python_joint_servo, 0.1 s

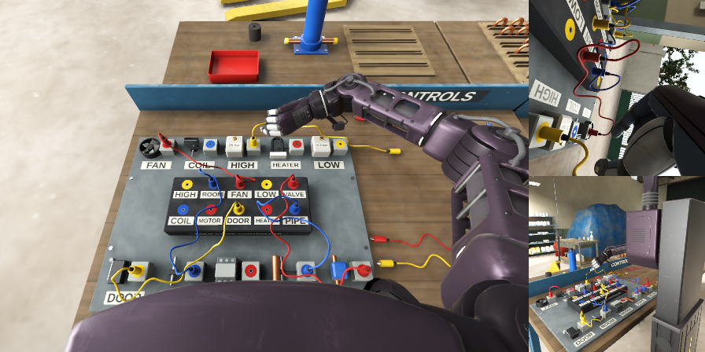R joints 63 38 -81 79 -38 54 29, 511 -12 138, 45 69 -57, -79 61 12, 15, tips 12 20 105, 12 59 105, 5 36 62, -8 34 55, -18 33 49. Torso joints 728. Base. Head 0 62. Camera 116 -1 609, 47 0 -88, 0 -100 0
arm.servo_j([1.098, 0.672, -1.419, 1.379, -0.671, 0.946, 0.506])
arm.gripper.move(0.015)
arm.move_thumb(0.012, 0.020, 0.105)
arm.move_index(0.012, 0.059, 0.105)
arm.move_middle(0.005, 0.036, 0.062)
arm.move_ring(-0.008, 0.034, 0.055)
arm.move_little(-0.018, 0.033, 0.049)
torso.move(0.728)
base.move(0.000, 0.000, 0.000)
head.move(-0.001, 1.083)

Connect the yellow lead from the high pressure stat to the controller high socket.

arm.servo_j([1.081, 0.876, -1.422, 1.619, -0.679, 0.664, 0.692])
arm.move_thumb(0.012, 0.021, 0.104)
arm.move_index(0.012, 0.059, 0.106)
arm.move_middle(0.005, 0.037, 0.062)
arm.move_ring(-0.008, 0.033, 0.056)
arm.move_little(-0.018, 0.033, 0.050)
head.move(0.002, 1.082)
